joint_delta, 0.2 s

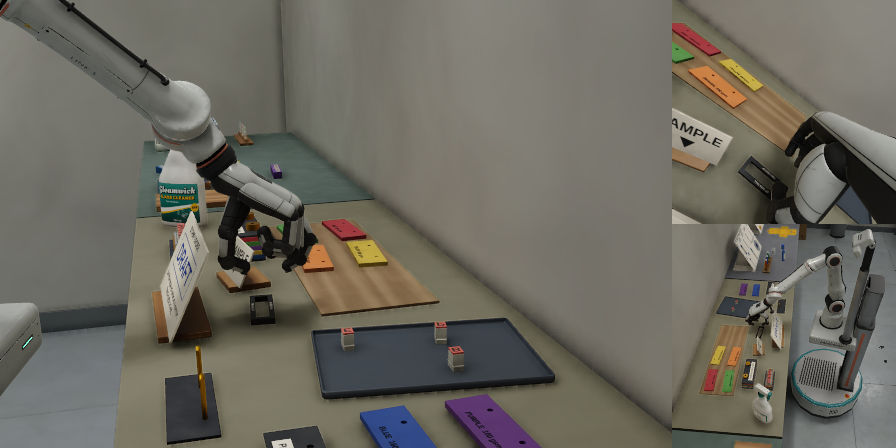R joints -23 5 126 -25 19 24, 547 205 69, -6 0 -100, 98 20 -6, 31, tips 23 30 158, 23 102 159, 9 62 106, -14 57 94, -31 55 85. Torso joints 496. Base. Camera 618 -1015 464, 4 97 -25, 100 -4 -3

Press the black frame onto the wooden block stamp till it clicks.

R496523515332492721500t500500500i500500500m499500500r500500500l500500500 B500500500
